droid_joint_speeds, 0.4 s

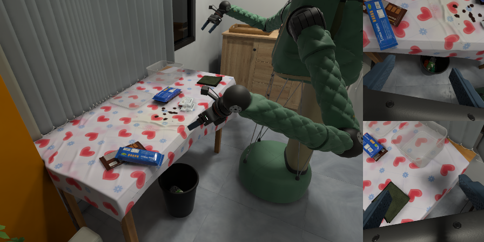R joints 20 69 -10 132 -103 66 8, 642 -342 1077, 56 45 -70, 62 -78 0, 110. L joints -28 44 55 115 -94 83 -38, 469 732 951, 63 -31 -71, -44 -90 0, 89. Torso joints 668. Base. Camera 325 1450 1430, 24 -80 -54, -96 -27 -3

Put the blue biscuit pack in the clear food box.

[0.50, -0.50, -0.55, -0.05, -0.28, 0.33, 0.01, 0.00, 0.00, 0.00, 0.01, 0.00, 0.00, 0.00, 0.00, 0.19, 0.000, 0.000, 0.000, -0.002]
